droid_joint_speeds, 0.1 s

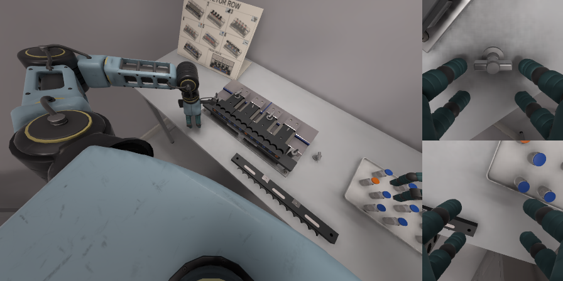R joints 113 87 -103 120 -84 98 -68, 381 -368 196, 0 0 -100, 20 -98 0, 56, tips 19 -36 131, 19 36 131, -19 36 131, -19 -36 131. L joints 68 74 -87 124 -106 78 -95, 374 279 32, 0 0 -100, -84 -55 0, 47, tips 19 31 131, 19 -31 131, -19 -31 131, -19 31 131. Torso joints 691. Base. Camera 106 32 550, 38 23 -90, 52 -86 0

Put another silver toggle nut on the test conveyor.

[0.00, 0.00, 0.00, 0.00, 0.00, 0.00, 0.00, 0.50, 0.000, 0.000, 0.000, 0.000, 0.000, 0.000, 0.000, 0.000, 0.000, 0.000, 0.000, 0.000, 0.00, 0.00, 0.00, 0.00, 0.00, 0.00, 0.00, 0.58, 0.000, 0.000, 0.000, 0.000, 0.000, 0.000, 0.000, 0.000, 0.000, 0.000, 0.000, 0.000, 0.000, 0.000, 0.000, 0.00]
